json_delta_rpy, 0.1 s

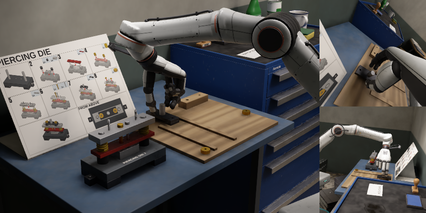R 691 221 60, 0 0 -100, 24 -97 0, 51, tips 21 30 176, 34 103 178, 9 104 177, -14 57 93, -30 55 84. Base. Camera -554 966 645, 80 -47 -38, -51 -86 -1

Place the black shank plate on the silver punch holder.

{"arm": {"position": {"x": -0.2, "y": -0.5, "z": -3.7}}}
